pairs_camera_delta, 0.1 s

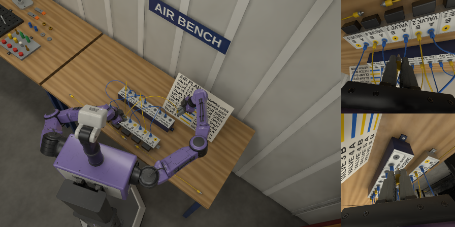R 55 -7 1705, -57 45 69, 4 85 -53, 13. L -282 30 1633, 33 17 93, -47 -82 32, 13. Base. Camera 1657, 11 -47 -87

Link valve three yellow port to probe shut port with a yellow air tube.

R: position x=-12 y=+14 z=+25 rotation rx=+2.6 ry=-5.0 rz=+0.7 grip=-13 | L: position x=+19 y=+25 z=+58 rotation rx=+0.8 ry=+2.0 rz=-6.2 grip=-13 | base forward=+0 left=+0 turn_left=+0.0
